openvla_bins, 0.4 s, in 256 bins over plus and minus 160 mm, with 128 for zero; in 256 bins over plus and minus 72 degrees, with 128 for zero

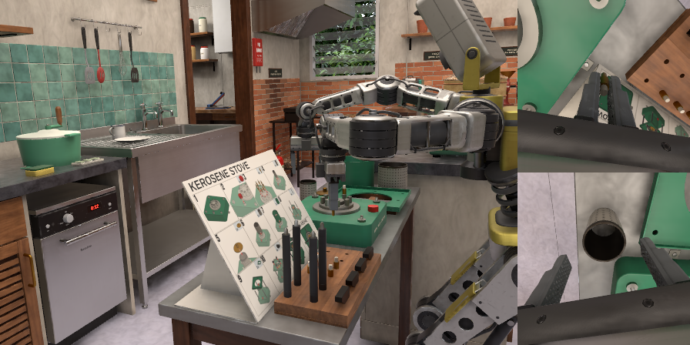R 172 -8 1572, 4 98 20, 99 -1 -16, 83. L 197 85 1178, 4 98 19, -3 19 -98, 11. Base. Camera 1207, -4 -98 -20

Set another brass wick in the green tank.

128 128 128 128 128 128 192 130 92 196 128 120 126 0 128 128 128
